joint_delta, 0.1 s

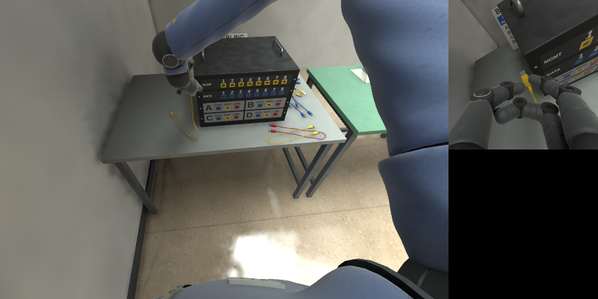R joints 116 7 -126 103 -58 -33 -53, 919 51 1087, 77 -3 -64, -36 -84 -40, 0, tips 0 -7 169, 15 19 177, -15 -25 119. Torso joints 752. Base. Head -7 49. Camera 135 -12 1564, 64 -8 -76, -13 -99 0

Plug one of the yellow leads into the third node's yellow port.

R466537503535492447496500t500516490i500480492m500500500 B500500500
